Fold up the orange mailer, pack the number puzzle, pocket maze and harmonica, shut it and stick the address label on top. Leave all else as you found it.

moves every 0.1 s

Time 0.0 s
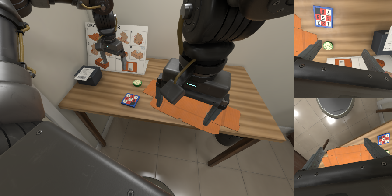C549 R522564295500600500411500546110e581484271 L459592385500600500411500546110e414509346 E527549

hold
R500498500 L500498500
R500493500e500493500 L500493500e500493500
R500485500e500485500 L500485500e500485500
R500478499e500478500 L500478499e500478500
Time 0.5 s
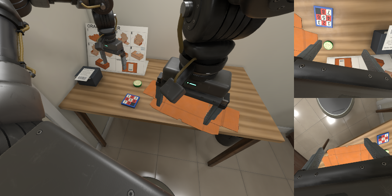C549 R522563295500600500411500546110e580484270 L459591385500600500411500546110e414509345 E527549

R500474499e500475498 L500473499e500475499
R500471499e500474497 L500471500e501475499
R500474500e500476498 L500474500e501476500
R500476500e500477500 L500477500e500477500
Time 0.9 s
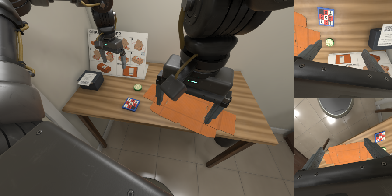C549 R522562295500600500411500546110e580483270 L459590386500600500411500546110e414508345 E527549

R500478500e500478501 L501478500e500477500
R500478500e500477501 L500477500e500477500
R500477500e500477500 L500476499e500477500
R500478500e500478500 L500477499e500478500
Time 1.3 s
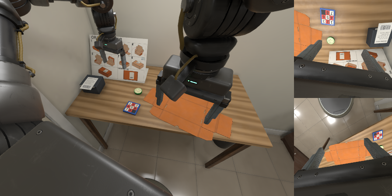C549 R522562295500600500411500546110e580483270 L459590385500600500411500546110e414508345 E527549

R500477499e500478500 L500478500e500478500
R500478499e500478500 L500478500e500478500
R500478500e500478500 L500478500e500478500
R500481500e500480501 L501481500e500480501
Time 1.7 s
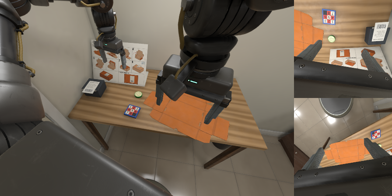C549 R522562294500600500411500546110e580483270 L459590385500600500411500546110e414508345 E527549

R500486500e501482504 L500486500e500482502
R501493500 L500493500
R501498500
hold
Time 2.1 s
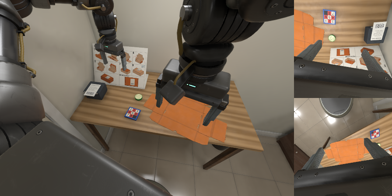C548 R522564295500600500411500546110e581484271 L459592386500600500411500546110e414510346 E527549

hold
hold
hold
L501500499500501500500
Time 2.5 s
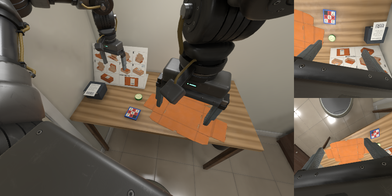C549 R522564295500600500411500546110e581484271 L459592386500600500411500546110e414509346 E527549

L507505498500507501500
L517515494501518503500
L530528488501533505500e524513514
L541540480500545506500e532521519
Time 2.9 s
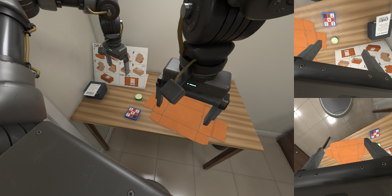C549 R522564295500600500411500546110e581484271 L465597383497600501424497565110e420511348 E527549

L551549471499555505500e540529522
L557554461498561503500e544534521
L558555452497563500500e544538518
L555552445496560498500e541541515
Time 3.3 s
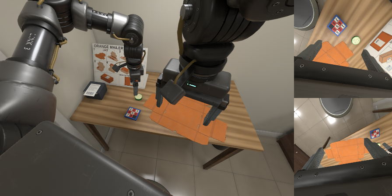C549 R522564295500600500411500546110e580484271 L486618369493600503493496600110e436524356 E527549

L548543445496553496500e536537510
L538533453496542496500e527532507
L524520467497527496500e517522503
L512510483498513497500
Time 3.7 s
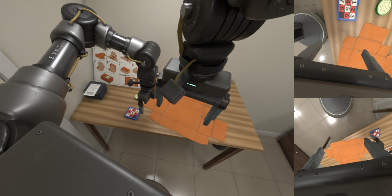C549 R522564295500600500411500546110e580484271 L501632351499600501550500587110e448536359 E527549

L504503494
L500500499
L500499500500500500500
hold
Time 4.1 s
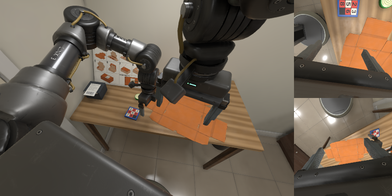C549 R522563295500600500411500546110e581484271 L503632349500600500553500585110e449537359 E527549

hold
R499501500
R497505501499502500500
R495510501499504500500
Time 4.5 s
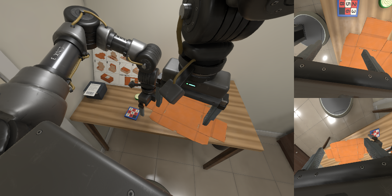C549 R522564295500600500411500546110e580484271 L503632349500600500554500584110e449537359 E527549

R493515502498507500500e495514515
R491519502498509500500e493519520
R488524502498510500500e491525524 L500500500
R485528503498512500500e490528525
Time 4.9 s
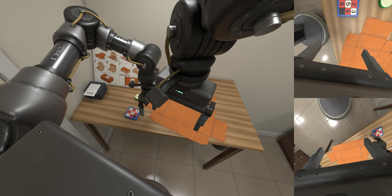C549 R518571296500600497417501556110e577491278 L502632349500600500554500584110e449537359 E527549

R481531504498515502500e489534527
R478532505499517504500e492538527
R476532507500519506500e495542526
R473532509501523509500e498547525
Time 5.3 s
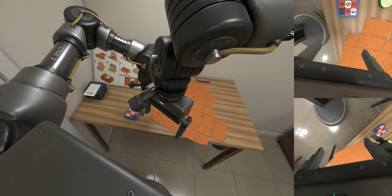C549 R510584298494600496432499573110e574506289 L503632349500600500554500584110e449537359 E527549

R470531512502526512500e501550522
R467530512501528514500e501555520
R464530512500531516500e500560518
R461528511498534517500e498565516
